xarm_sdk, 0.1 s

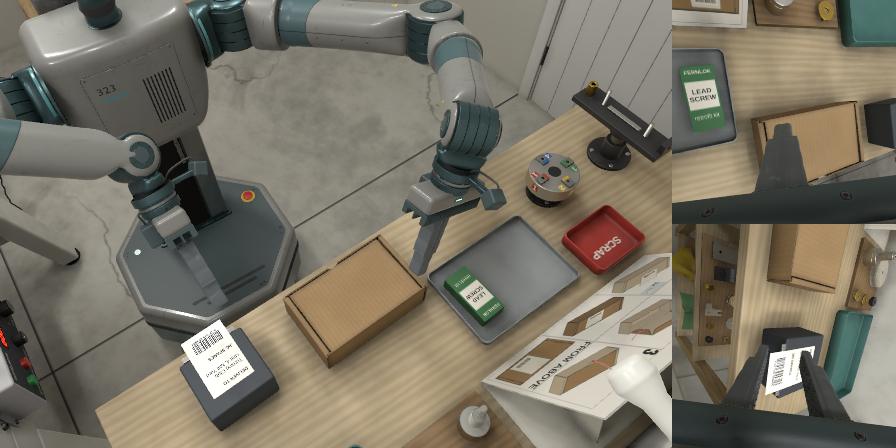R 585 -62 126, 66 5 -75, 75 5 66, 42. L 729 251 136, 18 -39 -90, 6 -91 40, 0. Base. Camera 1053 -73 983, -47 25 -85, 52 85 -4
right.set_servo_cartesian([585.5, -62.4, 126.0, 138.7, -0.2, 94.3])
right.set_gripper_position(281)
left.set_servo_cartesian([729.2, 250.9, 135.7, 155.9, -8.4, 7.3])
left.set_gripper_position(0)
base.move(0.0, 0.0, 0.0)

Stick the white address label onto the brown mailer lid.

right.set_servo_cartesian([576.4, -110.1, 126.2, 132.4, -0.1, 94.4])
left.set_servo_cartesian([729.0, 250.7, 135.7, 156.0, -8.3, 7.2])
